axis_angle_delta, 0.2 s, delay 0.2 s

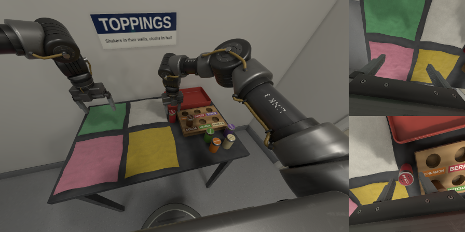R 632 -78 90, 0 0 -100, 8 -100 0, 62. L 574 267 205, 0 0 -100, 0 -100 0, 110. Base. Head -9 46. Camera 130 -12 568, 69 -10 -72, -15 -99 0

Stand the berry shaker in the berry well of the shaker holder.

right position: 0.2 0.1 -3.1; rotation: -0.07 0.09 -0.99 0.4
left position: 0.0 0.0 0.0
base: 0.0 0.0 0.0
